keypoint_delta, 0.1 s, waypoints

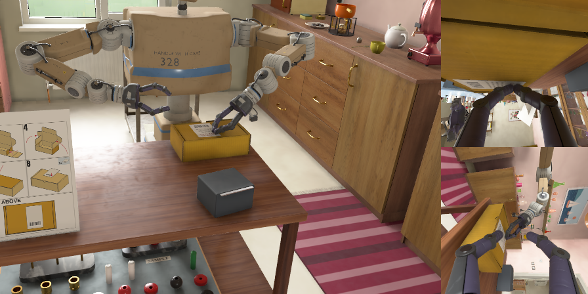R -152 554 1455, 100 8 1, 8 -99 -13, 40, tips 0 -28 146, 0 29 147. L 27 608 1356, -67 64 -39, 50 0 -87, 0, tips 0 5 144, 0 -8 146. Base. Camera 1497, 3 44 90, 100 -6 0

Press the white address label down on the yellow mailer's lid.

R498499499501504501501496498t500500500i500500500 L469490489501500499501500499t500480489i500529482 B500500500
